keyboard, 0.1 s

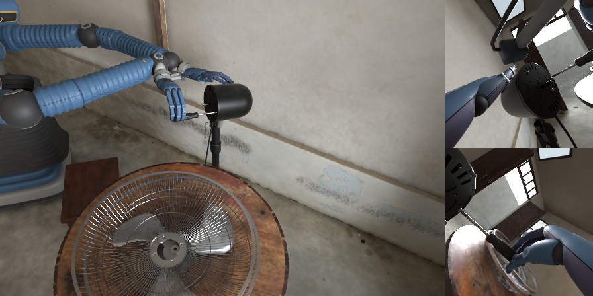R -128 754 854, 18 74 -64, 39 -65 -64, 20, tips 13 28 144, 25 63 143, 7 63 144, -10 53 138. L -19 808 1046, 49 68 -55, -74 65 15, 19, tips 62 -120 84, 32 -153 119, -16 -155 126, -23 -143 125. Camera 1616, 3 73 68, 100 -5 0

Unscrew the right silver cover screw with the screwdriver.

R> a3 s2 x15 L> x15
